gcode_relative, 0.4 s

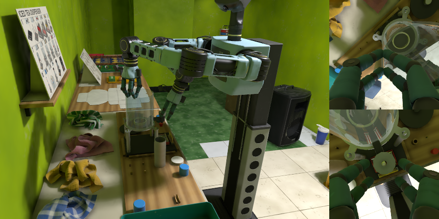R 369 -9 971, 35 -14 -93, -37 -93 0, 47, tips 18 -31 131, 19 32 132, -19 28 131, -19 -28 131. L 540 32 1098, 0 1 -100, -66 -75 -1, 0, tips 19 4 131, 19 -8 132, -19 -6 131, -19 5 131. Base. Camera 640 1082 1484, -21 -89 -40, -97 23 2

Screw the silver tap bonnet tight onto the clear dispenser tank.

T1 G91 G1 X-0.3 Y-6.6 Z0.4 A0.0 B0.2 C20.2 S45.5
